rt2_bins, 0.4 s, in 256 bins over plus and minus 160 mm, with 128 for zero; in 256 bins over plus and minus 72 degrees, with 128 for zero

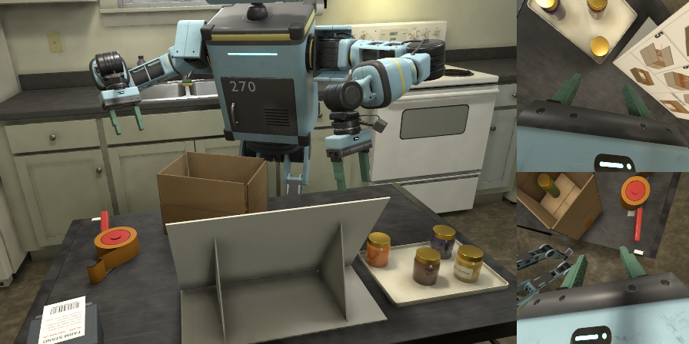R 427 -308 1023, 27 38 -89, 82 -58 1, 60. L 508 379 956, 14 19 -97, 82 -58 0, 76. Base. Camera 1418 447 1362, -87 -30 -39, -31 95 -3

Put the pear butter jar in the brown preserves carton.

0 128 128 128 128 128 128 116 139 212 114 128 128 118 79 128 128 128
